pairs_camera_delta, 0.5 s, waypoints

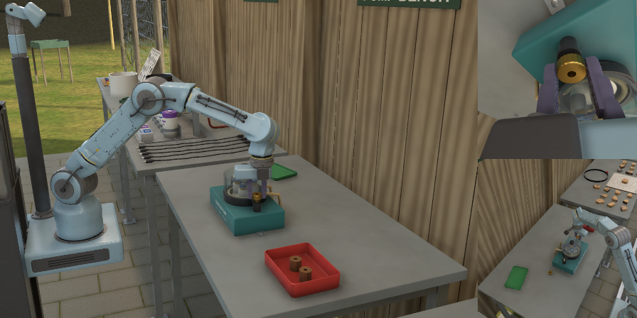R 67 101 1431, 2 95 32, -100 3 -4, 28. Base. Camera 671, -1 -95 -32

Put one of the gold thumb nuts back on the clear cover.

position x=-7 y=+4 z=-15 rotation rx=+0.7 ry=+60.7 rz=+21.0 grip=-9 | base forward=+0 left=+0 turn_left=+0.0
